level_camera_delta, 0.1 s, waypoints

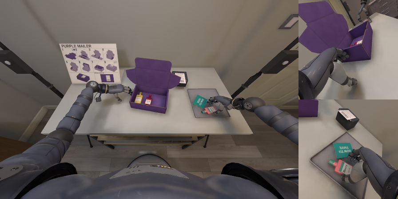R 424 578 343, -10 99 -2, -20 0 98, 55, tips 15 14 124, 21 84 125, 4 84 125, -13 83 122, -27 82 111. L -172 586 438, 38 92 4, -88 37 -31, 77, tips 15 -1 124, 21 -93 125, 4 -93 125, -12 -94 121, -28 -95 107. Base. Head 0 54. Camera 918, 0 81 58, 100 0 0

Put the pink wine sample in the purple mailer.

R499520499500496500499t500497500i500499500m500499500r500500500l499503498 L500499500500499500501t501501500i500500501m500501500l500500500 B500500500 E499500
